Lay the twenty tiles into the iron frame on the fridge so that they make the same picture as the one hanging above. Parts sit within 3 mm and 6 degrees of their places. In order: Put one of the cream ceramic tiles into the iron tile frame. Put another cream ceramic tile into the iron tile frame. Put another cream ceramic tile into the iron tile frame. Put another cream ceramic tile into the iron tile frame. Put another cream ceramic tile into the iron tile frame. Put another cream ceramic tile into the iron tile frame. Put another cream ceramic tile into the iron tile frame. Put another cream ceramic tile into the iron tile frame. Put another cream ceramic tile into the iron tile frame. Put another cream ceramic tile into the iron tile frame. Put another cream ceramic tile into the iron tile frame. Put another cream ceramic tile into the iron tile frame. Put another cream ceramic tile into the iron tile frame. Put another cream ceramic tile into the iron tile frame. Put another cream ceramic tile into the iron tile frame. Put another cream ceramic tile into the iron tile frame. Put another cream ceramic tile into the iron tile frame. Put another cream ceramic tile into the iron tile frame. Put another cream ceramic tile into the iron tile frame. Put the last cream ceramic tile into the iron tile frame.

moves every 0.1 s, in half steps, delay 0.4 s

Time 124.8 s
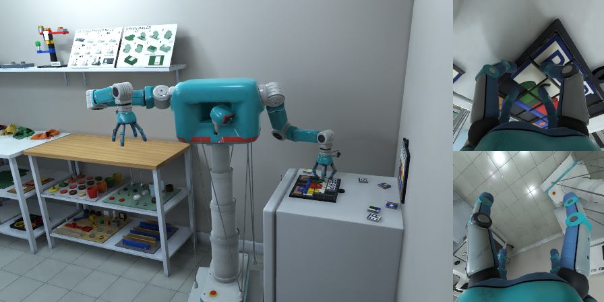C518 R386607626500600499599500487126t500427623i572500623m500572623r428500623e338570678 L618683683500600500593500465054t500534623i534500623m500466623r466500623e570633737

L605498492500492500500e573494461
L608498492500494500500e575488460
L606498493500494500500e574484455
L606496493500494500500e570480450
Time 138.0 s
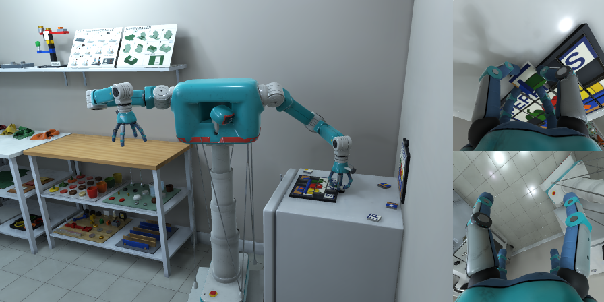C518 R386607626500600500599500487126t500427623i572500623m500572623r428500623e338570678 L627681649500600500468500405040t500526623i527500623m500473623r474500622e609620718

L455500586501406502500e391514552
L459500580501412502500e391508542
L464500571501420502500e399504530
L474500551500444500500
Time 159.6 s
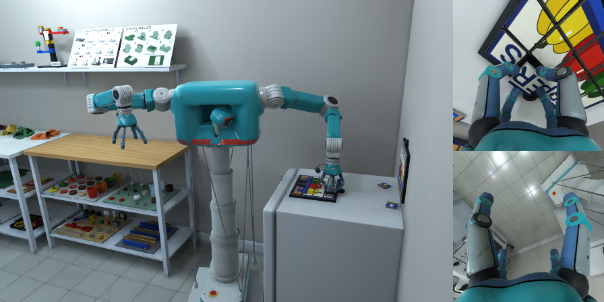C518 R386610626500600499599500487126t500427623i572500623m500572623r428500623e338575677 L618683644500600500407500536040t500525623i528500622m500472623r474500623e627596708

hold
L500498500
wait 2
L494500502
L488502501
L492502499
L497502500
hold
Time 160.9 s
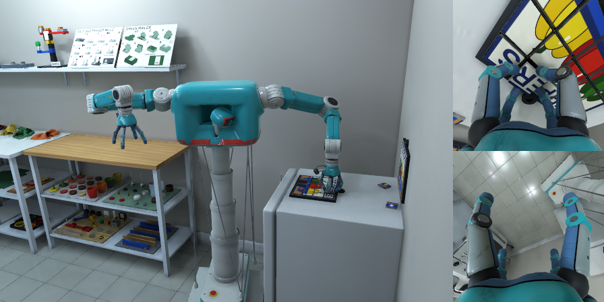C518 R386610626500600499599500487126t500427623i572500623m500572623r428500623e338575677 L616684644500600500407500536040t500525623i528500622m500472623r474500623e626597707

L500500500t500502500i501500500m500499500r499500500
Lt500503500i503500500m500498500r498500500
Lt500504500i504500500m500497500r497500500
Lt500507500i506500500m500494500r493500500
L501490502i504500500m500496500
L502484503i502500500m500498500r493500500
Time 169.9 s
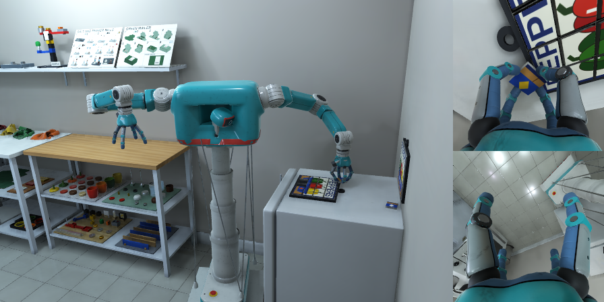C518 R386609626500600499599500487126t500427623i572500623m500572623r428500623e338575677 L636681667500600500400500497040t500525623i527500622m500472623r473500623e617597729

hold
hold
hold
L481496502500504500500
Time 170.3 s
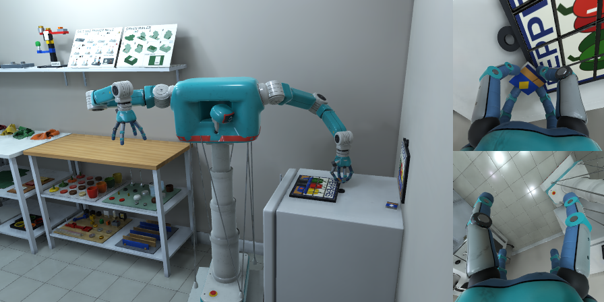C518 R386605626500600499599500487126t500427623i572500623m500572623r428500623e338571677 L636681667500600500400500497040t500525623i527500622m500472623r473500623e616596728

L458494502500508500500
L431496503500516500500
L407498504500520500500
L395498505500522500500
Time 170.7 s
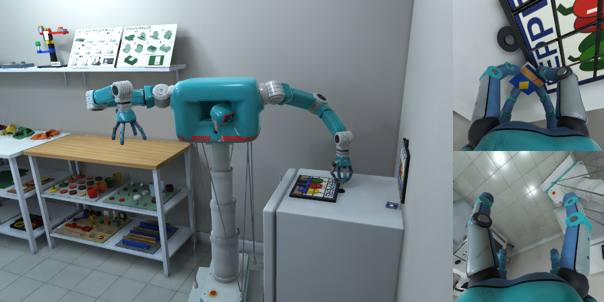C518 R386605626500600499599500487126t500427623i572500623m500572623r428500623e338571677 L636681667500600500400500498040t500525623i527500622m500472623r473500623e616596728

L395498505500524500500e484514515
L395498505500524500500
L397498504498522501500
L404498504498522501500
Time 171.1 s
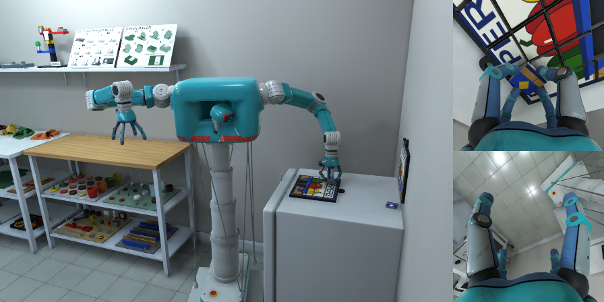C518 R386605626500600499599500487126t500427623i572500623m500572623r428500623e338571677 L619681668500600500400500510040t500525623i527500622m500472623r473500623e615595731

L414498503501520502500
L438498502501514502500
L466500501500508500500
L486502501
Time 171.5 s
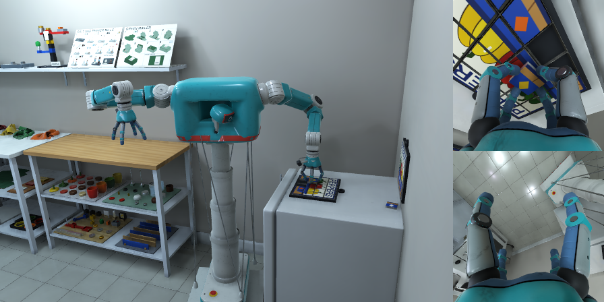C518 R386605626500600499599500487126t500427623i572500623m500572623r428500623e338571677 L597681669500600499404500527040t500525623i527500622m500472623r473500623e612599733

R500498503 L496502501
hold
hold
R500498500
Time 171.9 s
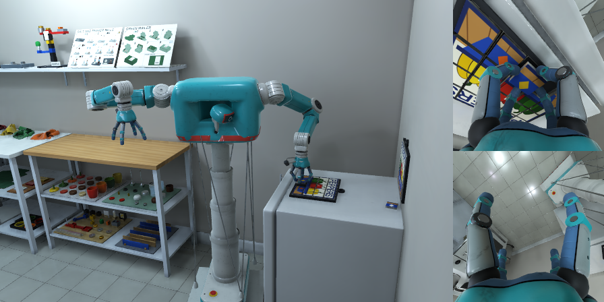C518 R386605626500600499599500487126t500427623i572500623m500572623r428500623e338571677 L585681669500600500407500536040t500525623i527500622m500472623r473500623e610603732

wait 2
L504502502
L507506502
L504508502e494506505
L501506502
hold
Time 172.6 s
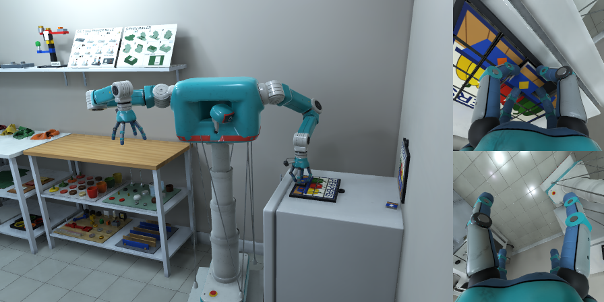C518 R386605626500600499599500487126t500427623i572500623m500572623r428500623e338571677 L585682669500600500407500536040t500525623i527500622m500472623r473500623e610604732

hold
hold
L500500500t500494498i492500497m500509497r508500497
L500502500t500501500i499500500m500501500r501500500
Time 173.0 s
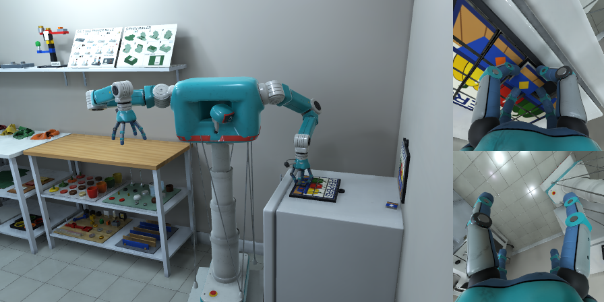C518 R386605626500600499599500487126t500427623i572500623m500572623r428500623e338571677 L586683669500600500407500536040t500525623i527500622m500472623r473500623e609604733

Lt500502500i501500500m500499500r499500500
Lt500502500i503500500m500497500r498500500
Lt500503500i504500500m500496500r497500500
L501496502t500507500i506500500m500493500r494500500
L501490502t500506500i504500500m500493500
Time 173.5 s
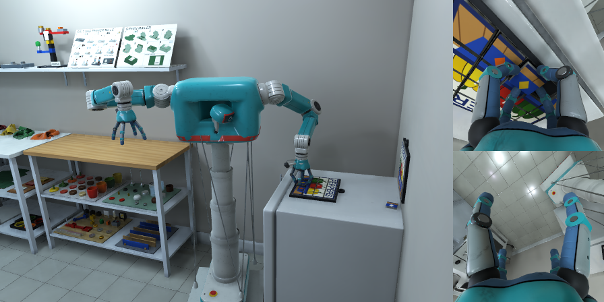C518 R386605626500600499599500487126t500427623i572500623m500572623r428500623e338571677 L586684669500600500407500536042t500527623i528500623m500471623r472500623e609605732

L502484499500498500500i503500500m500497500
L514484489500492500500
L533486477500484500500m500501500
L555490460500472500500
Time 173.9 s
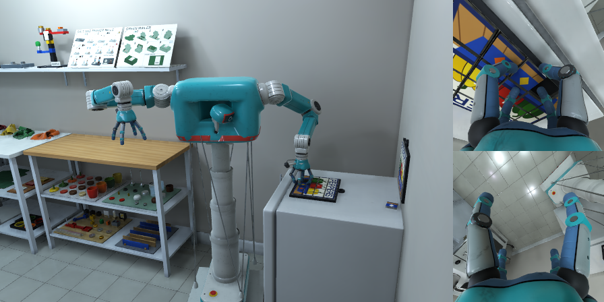C518 R386605626500600499599500487126t500427623i572500623m500572623r428500623e338571677 L586684669500600500407500536052t500532623i532500623m500467623r468500623e609605732

L574494445500462500500
L585498439500456500500e509528463
L586498438500454500500
L583496441498456501500
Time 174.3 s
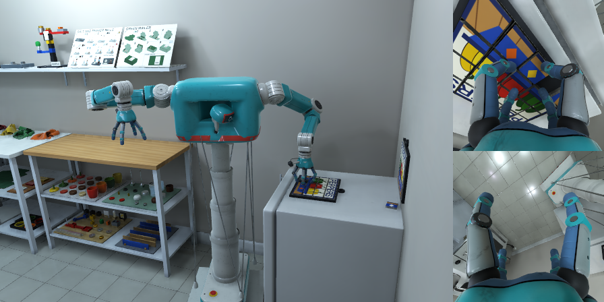C518 R386605626500600499599500487126t500427623i572500623m500572623r428500623e338571677 L591681666500600500404500527056t500535623i534500623m500465623r465500623e611604731

L585496439500456500500
L585498439500456500500
L583498438500456500500e511526439
L585496439500456500500e510524434
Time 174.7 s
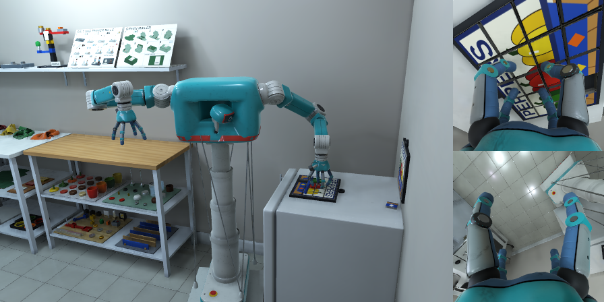C518 R386605626500600499599500487126t500427623i572500623m500572623r428500623e338571677 L609681653500600500400500495056t500535623i534500623m500465623r465500623e613608724

L583496441500456500500e512518430
L585496439499456498500e512512425
L585498439500458500500e509510420
L585498439500458500500
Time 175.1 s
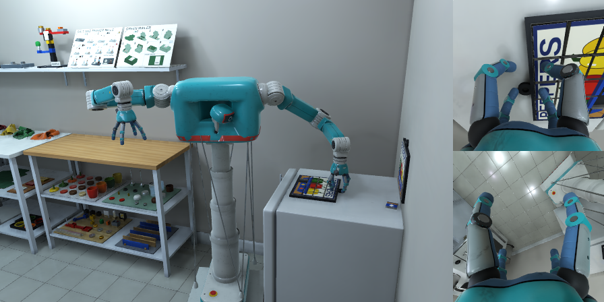C518 R386605626500600499599500487126t500427623i572500623m500572623r428500623e338571677 L627681640499600500407500463056t500535623i534500623m500465623r465500623e616613711

L583498441500456500500
L578498444499458498500
L570498450499464498500
L550500466502474499500
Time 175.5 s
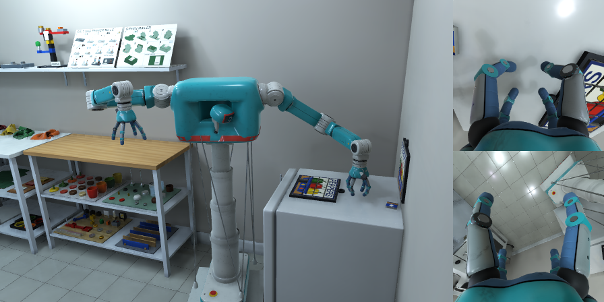C518 R386605626500600499599500487126t500427623i572500623m500572623r428500623e338571677 L645681626499600500424499435056t500535623i534500623m500465623r465500623e619616695

L529502482502486499500
L514502495499494498500
L503500500499498498500
hold
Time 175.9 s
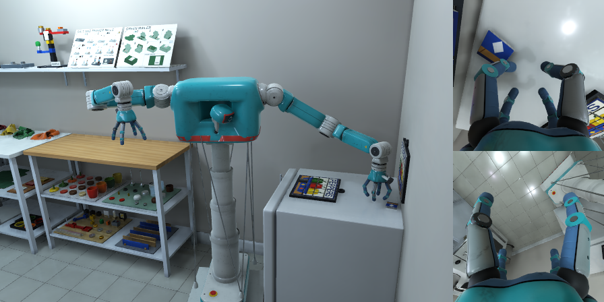C518 R386605626500600499599500487126t500427623i572500623m500572623r428500623e338571677 L661681615499600499446499416056t500535623i534500623m500465623r465500623e620614674

hold
hold
L501508502
L504518502
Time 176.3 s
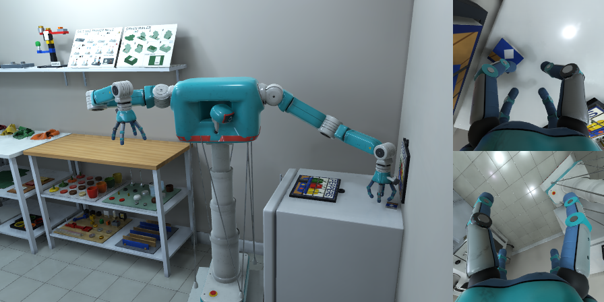C518 R386605626500600499599500487126t500427623i572500623m500572623r428500623e338571677 L663682613500600500450500414056t500535623i534500623m500465623r465500623e619613668

L504524502
L500522500
L496514501
L490506503
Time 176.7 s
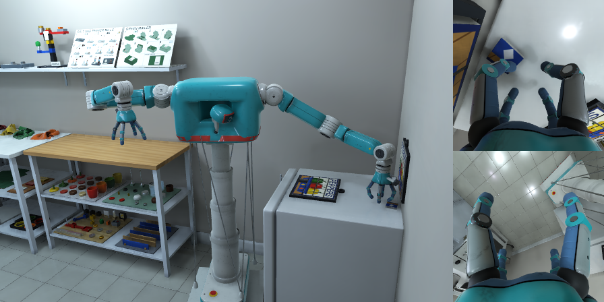C518 R386605626500600499599500487126t500427623i572500623m500572623r428500623e338571677 L664683613500600500449500414056t500535623i534500623m500465623r465500623e619613668

L484506505i501500501
L476506506e494516518
L469508506
L468508507i498500501
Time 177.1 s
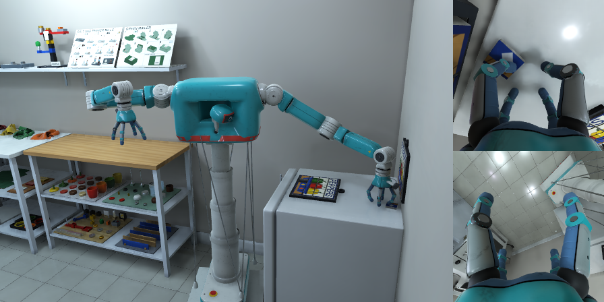C518 R386605626500600499599500487126t500427623i572500623m500572623r428500623e338571677 L664686613501600499449500414056t500535623i534500622m500465623r465500623e618614666

L466508509
L466508509i495500501
L468508507i494500501
L468508507i493500501
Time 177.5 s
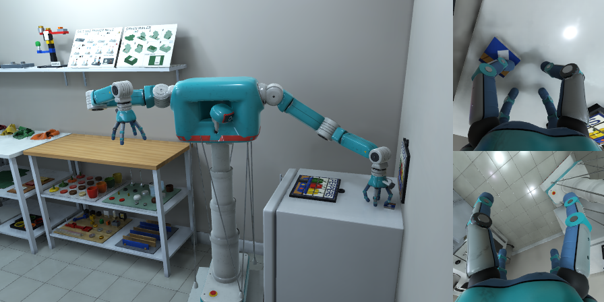C518 R386605626500600499599500487126t500427623i572500623m500572623r428500623e338571677 L659686614502600499449500414056t500535623i538500623m500465623r465500623e617616670

L473508508i492500500
L482506506i491500500
L489494506i491500500
L500480503i491500499
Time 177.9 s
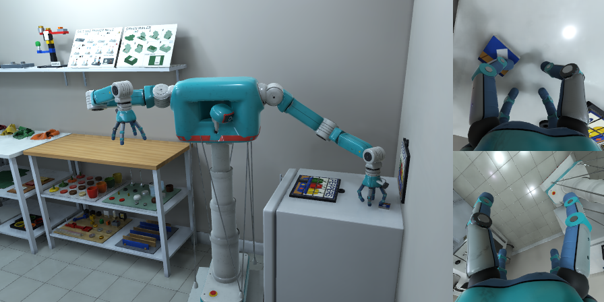C518 R386605626500600499599500487126t500427623i572500623m500572623r428500623e338571677 L653686614502600499449500414056t500535623i539500624m500465623r465500623e617618676

L527472492
L548474480i502500500
L547486479i504500500e504484446
L538494483i505500500e497490454
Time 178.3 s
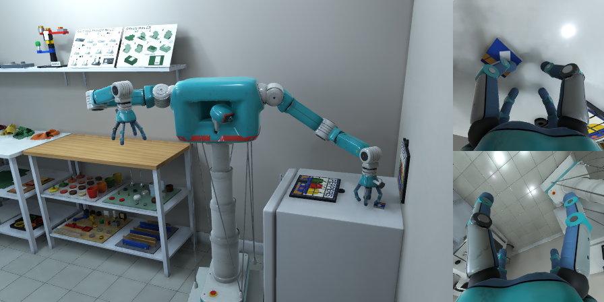C518 R386605626500600499599500487126t500427623i572500623m500572623r428500623e338571677 L650685615501600499449500414056t500535623i533500624m500465623r465500623e617619678

L524498492
L514496495500500500500
hold
hold
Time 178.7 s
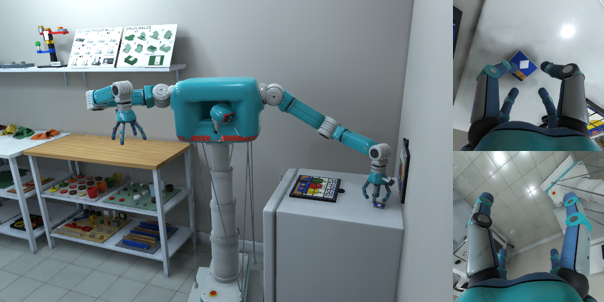C518 R386605626500600499599500487126t500427623i572500623m500572623r428500623e338571677 L659682611500600500449500414056t500535623i532500623m500465623r465500623e619615671

hold
hold
hold
L503510500500502500500
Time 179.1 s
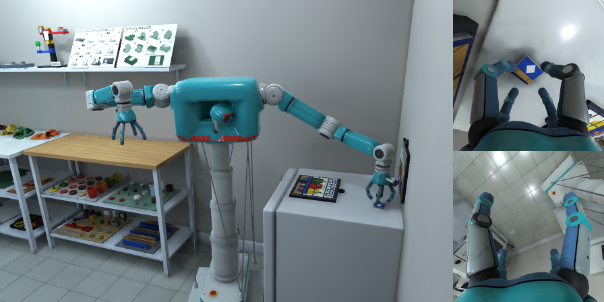C518 R386605626500600499599500487126t500427623i572500623m500572623r428500623e338571677 L661682610500600500449500414056t500535623i535500623m500465623r465500623e618614666

L506522498
L503526498
L502520499
L501516502
L500510503
L500504500
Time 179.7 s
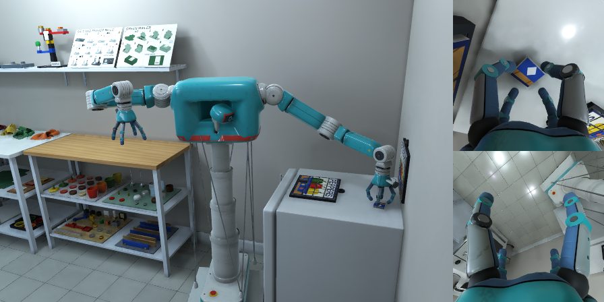C518 R386605626500600499599500487126t500427623i572500623m500572623r428500623e338571677 L662684610500600500449500414056t500535623i535500623m500465623r465500623e617614664

L500500500
hold
hold
Lt500495500i495500500m500505500r505500500
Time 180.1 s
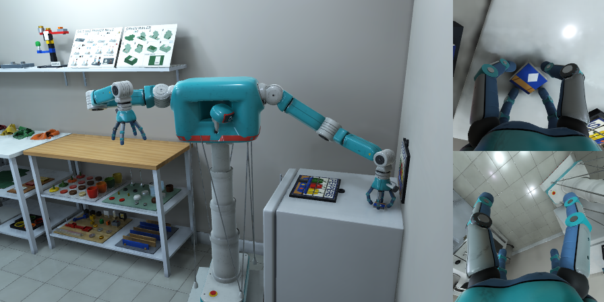C518 R386605626500600499599500487126t500427623i572500623m500572623r428500623e338571677 L662688610500600500449500414056t500535623i535500623m500465623r465500623e616615662

L500496500
Lt500495500i495500500m500505500r505500500
L501498502t500495500i495500500m500505500r505500500
Lt500495500i495500500m500505500r505500500
Lt500495500i495500500m500505500r505500500
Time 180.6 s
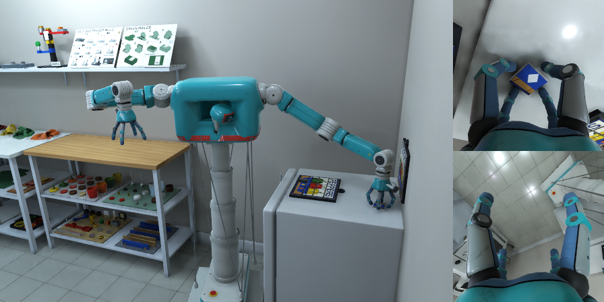C518 R386605626500600499599500487126t500427623i572500623m500572623r428500623e338571677 L662688610500600500449500414054t500534623i534500623m500466623r466500623e616615662

Lt500498499i498500499m500502499r502500499
Lt500494498i492500497m500508497r508500497
L498486501t500490495i486500494m500515494r514500494
L497472502t500488495i483500493m500518493r517500493
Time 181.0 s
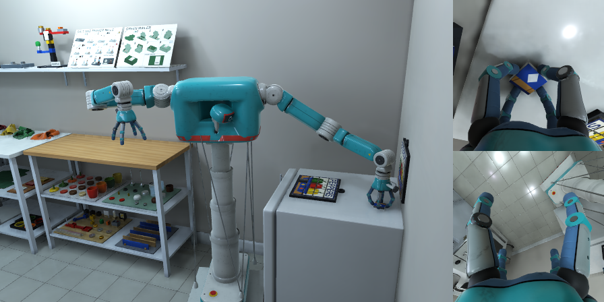C518 R386605626500600499599500487126t500427623i572500623m500572623r428500623e338571677 L662688610500600500449500414043t500527623i528500623m500471623r472500623e616615662

L488464514500492500500i484500494
L472466529500480500500
L449478552500464500500r516500494e501526596
L431492571498452501500e489536610
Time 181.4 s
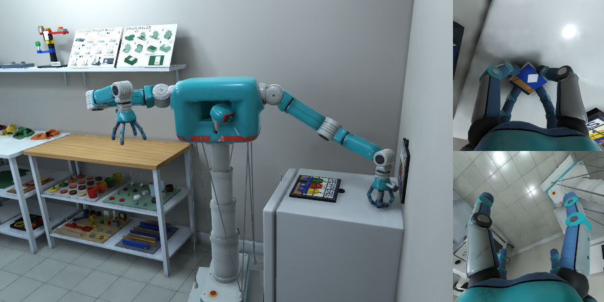C518 R386605626500600500599500487126t500427623i572500623m500572623r428500623e338571677 L662687610500600500449500414040t500526623i527500623m500472623r473500623e617614662

L423498580500444503500e479536613
L423496577501444502500e470532602
L421498577500444500500
L422498576500446500500
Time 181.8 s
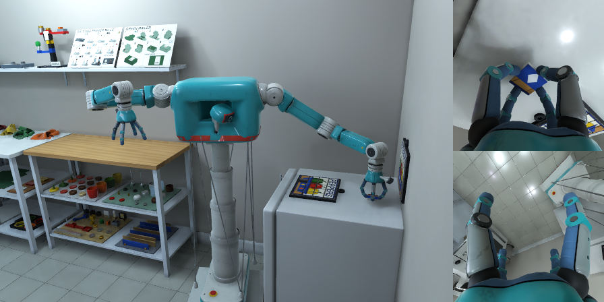C518 R386605626500600500599500487126t500427623i572500623m500572623r428500623e338571677 L654682618500600500466500406040t500526623i526500622m500473623r473500622e618616676

L421498577501446502500
L422498576500444503500e436528580
L422500576500444503500e425528576
L423500577501444502500e424518575
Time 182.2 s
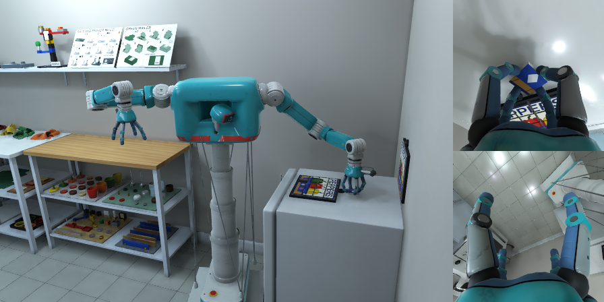C518 R386605626500600500599500487126t500427623i572500623m500572623r428500623e338571677 L637681635501600500507500400040t500526623i526500622m500473623r473500622e612624699

L422500579501444502500e436498580
L423498577500446500500e432492578
L422498579501446502500
L422498576501446502500
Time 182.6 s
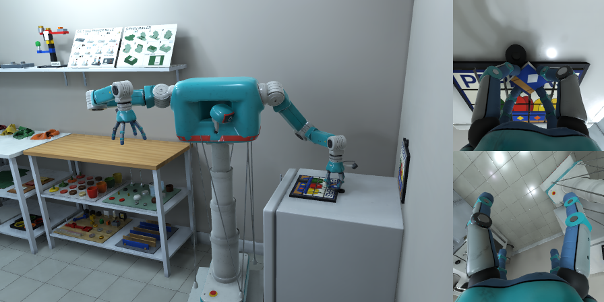C518 R386605626500600499599500487126t500427623i572500623m500572623r428500623e338571677 L620681651500600499547500412040t500526623i526500622m500473623r473500622e599629717

L426500570501448502500
L437500562500456500500
L456500544500468500500
L474500525501482502500
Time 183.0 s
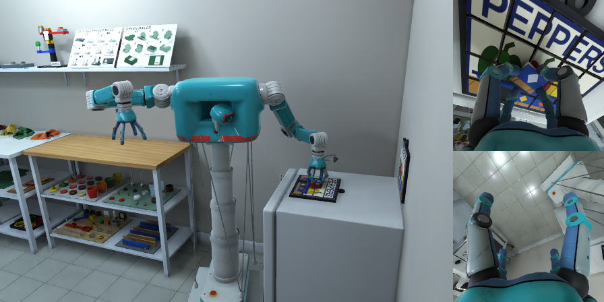C518 R386605626500600499599500487126t500427623i572500623m500572623r428500623e338571677 L603681668500600500578500438040t500526623i526500622m500473623r473500622e582629734

L489502511
L498504504
L501502502500500500500
hold
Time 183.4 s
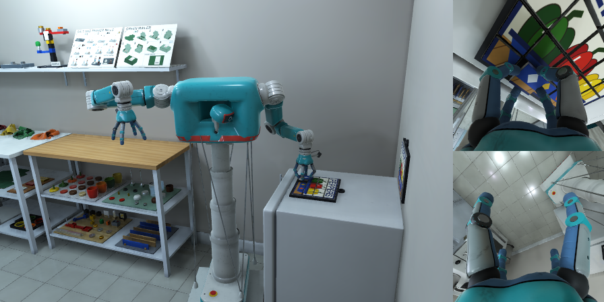C518 R386605626500600499599500487126t500427623i572500623m500572623r428500623e338571677 L591681680500600500593500463040t500526623i526500622m500473623r473500622e562626744

hold
hold
hold
L502500499
L502504499500498500500
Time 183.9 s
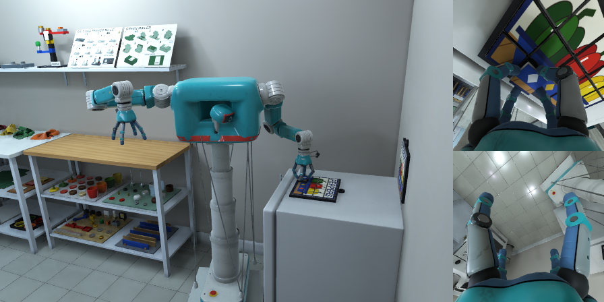C518 R386605626500600499599500487126t500427623i572500623m500572623r428500623e338571677 L591682681500600500593500464040t500526623i526500622m500473623r473500622e559626745

L502506499
L500504500
hold
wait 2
L500500500t500494498i492500497m500509497r508500497
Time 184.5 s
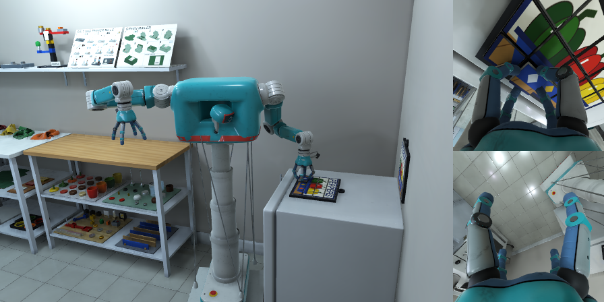C518 R386605626500600499599500487126t500427623i572500623m500572623r428500623e338571677 L591683680500600500594500465040t500526623i526500622m500473623r473500622e559626745

L500502500t500499500i499500500m500501500r501500500
Lt500502500i501500500m500499500r499500500
Lt500503500i503500500m500497500r497500500
Lt500504500i504500500m500497500r497500500
Lt500508500i508500500m500493500r492500500
L501492502i509500500r494500500
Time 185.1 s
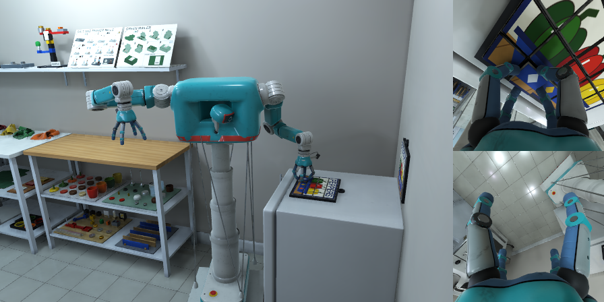C518 R386605626500600499599500487126t500427623i572500623m500572623r428500623e338571677 L591684680500600500594500465041t500526623i527500623m500472623r472500623e559626745

L502484499i509500500r495500500
L503480488t500502500i503500500
L507480469
L514474446e555524463
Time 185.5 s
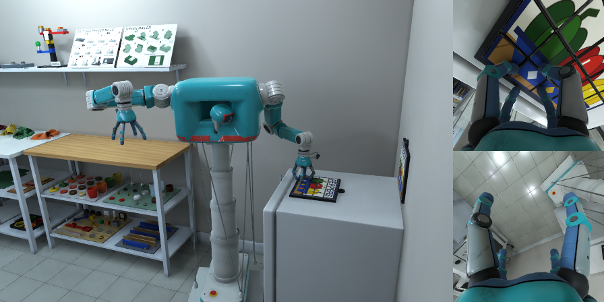C518 R386605626500600499599500487126t500427623i572500623m500572623r428500623e338571677 L591684680500600500594500465050t500532623i531500623m500468623r468500623e559626745

L521466426e597518452
L523460419e625504446
L523460419e627492439
L521460420e621480431
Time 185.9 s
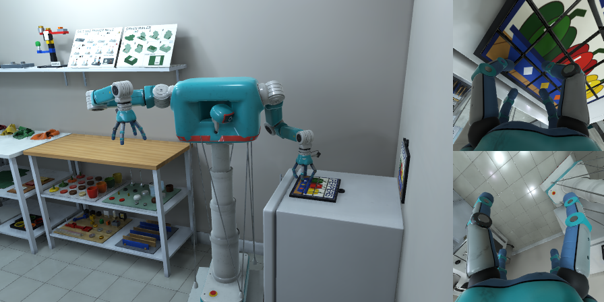C518 R386605626500600499599500487126t500427623i572500623m500572623r428500623e338571677 L591681677500600500594500465059t500536623i538500623m500464623r464500623e562628743

L521460420e616470425
L523460419e608462421
L523460419e597454417
L519460424e581450422
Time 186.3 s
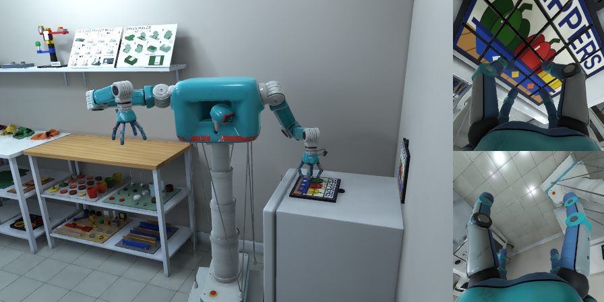C518 R386605626500600499599500487126t500427623i572500623m500572623r428500623e338571677 L596673661500600500594500465059t500536623i537500623m500464623r464500623e586629731

L517466434e564450430
L513476455e542462452
L508484474e522478473
L503492490e510490490
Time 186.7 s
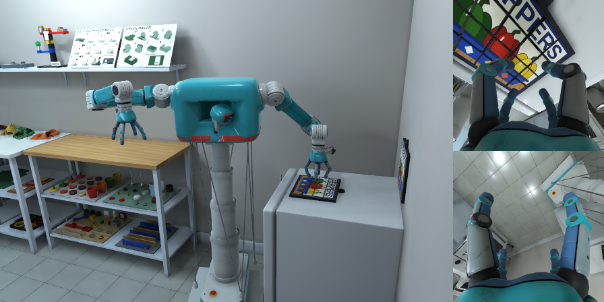C518 R386605626500600499599500487126t500427623i572500623m500572623r428500623e338571677 L601665643500600500594500465059t500536623i537500623m500464623r464500623e609621714

L500496497
hold
hold
hold
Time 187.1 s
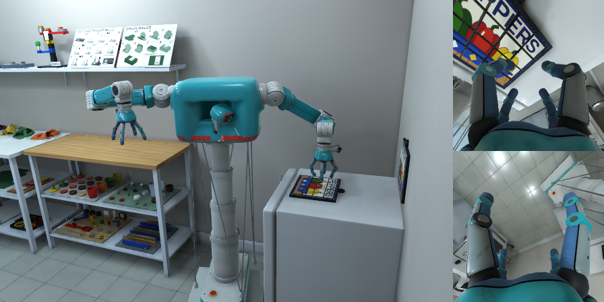C518 R386605626500600499599500487126t500427623i572500623m500572623r428500623e338571677 L604660633500600501594500465059t500536623i537500623m500464623r464500623e619613702

hold
hold
hold
hold
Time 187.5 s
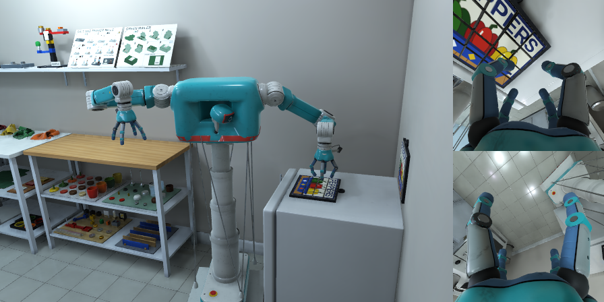C518 R386605626500600499599500487126t500427623i572500623m500572623r428500623e338571677 L604660632500600500594500465059t500536623i537500623m500464623r464500623e620613702

hold
hold
hold
hold
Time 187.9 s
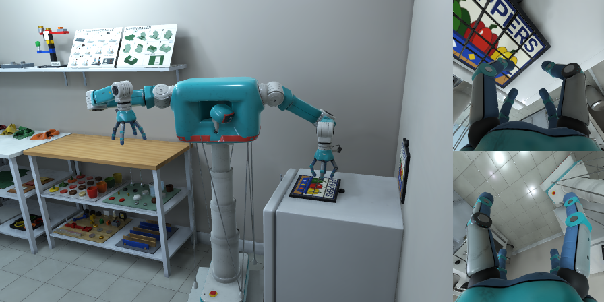C518 R386605626500600499599500487126t500427623i572500623m500572623r428500623e338571677 L604660632500600500594500465059t500536623i537500623m500464623r464500623e619613702

done
